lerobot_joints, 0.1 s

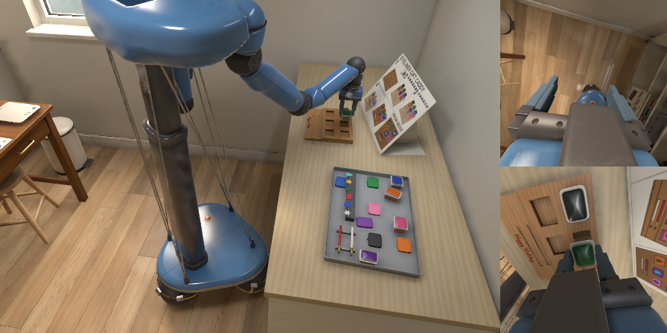R joints 3 38 69 0 -107 -43, 644 -249 928, 0 0 -100, 64 -77 0, 42. L joints 60 -6 137 0 -114 -16, 245 497 962, 14 25 -96, 70 -71 -8, 94. Torso joints 697. Base. Camera -569 -1019 1840, 48 57 -67, 76 -65 -1
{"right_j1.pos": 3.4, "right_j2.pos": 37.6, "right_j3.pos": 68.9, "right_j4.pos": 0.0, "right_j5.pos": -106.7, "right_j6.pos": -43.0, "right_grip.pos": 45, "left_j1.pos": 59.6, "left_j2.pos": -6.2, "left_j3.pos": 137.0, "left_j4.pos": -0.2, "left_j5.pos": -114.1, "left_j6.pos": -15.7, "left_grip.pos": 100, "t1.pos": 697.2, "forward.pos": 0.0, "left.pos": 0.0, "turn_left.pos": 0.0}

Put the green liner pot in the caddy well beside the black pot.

{"right_j1.pos": 3.3, "right_j2.pos": 37.5, "right_j3.pos": 67.3, "right_j4.pos": 0.0, "right_j5.pos": -104.9, "right_j6.pos": -43.0, "right_grip.pos": 37, "left_j1.pos": 59.5, "left_j2.pos": -6.2, "left_j3.pos": 137.0, "left_j4.pos": -0.2, "left_j5.pos": -114.2, "left_j6.pos": -15.7, "left_grip.pos": 100, "t1.pos": 697.2, "forward.pos": -0.1, "left.pos": -0.1, "turn_left.pos": 0.0}
